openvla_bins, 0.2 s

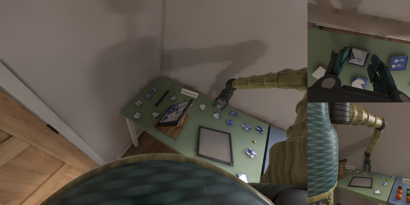R 562 19 1082, 1 64 77, 73 53 -44, 63. Camera 884, 0 -64 -77

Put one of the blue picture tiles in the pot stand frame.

128 133 135 128 129 129 144
